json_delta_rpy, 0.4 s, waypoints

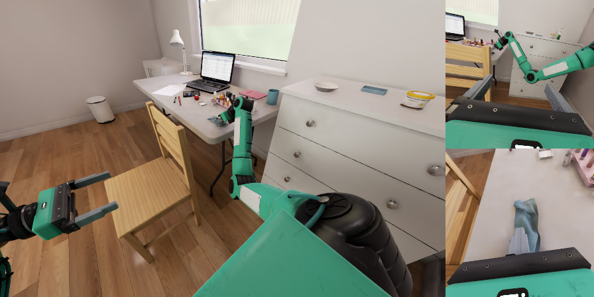R 734 -544 767, 76 9 -65, 12 -99 0, 0. L 496 22 852, -3 -100 -8, -100 3 -1, 110. Camera 121 -56 1178, 60 -50 -62, -64 -77 0

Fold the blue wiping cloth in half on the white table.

{"right": {"position": {"x": -58.7, "y": -9.4, "z": 35.1}, "rotation": {"roll": 0.0, "pitch": 0.1, "yaw": 0.0}, "grip": 0.38}, "left": {"position": {"x": -0.2, "y": 0.3, "z": 0.2}, "rotation": {"roll": -0.1, "pitch": -0.1, "yaw": 0.0}}}
